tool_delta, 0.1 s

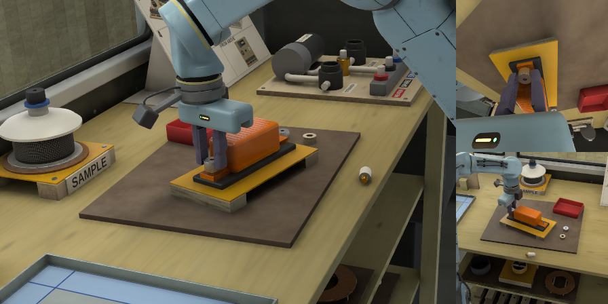R -57 401 973, 0 100 0, -77 0 64, 23. Camera 1331, -2 38 93, 100 6 0

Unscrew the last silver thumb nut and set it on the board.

R506498499500500452496
